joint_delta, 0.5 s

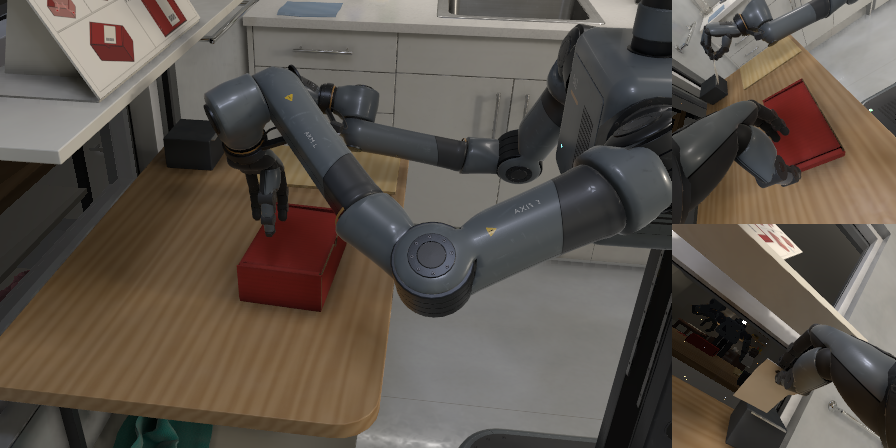R joints 10 26 0 91 -27 -6 52, 705 -367 956, 86 -3 -50, 50 -1 86, 0, tips 16 42 123, 24 54 125, 6 55 125, -13 51 120. L joints 58 34 -35 89 82 -96 -31, 582 67 934, -10 20 -97, -5 98 20, 51, tips 17 -13 124, 27 -81 125, 6 -81 125, -16 -81 121. Torso joints 586. Base. Camera 372 998 1487, 10 -85 -51, -99 -12 1

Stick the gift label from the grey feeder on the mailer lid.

R337380424743342387509500t501506498i499493497m500497499r500500500 L499500500500499501499501t500500500i500500500m500500500r500500500 B500500500
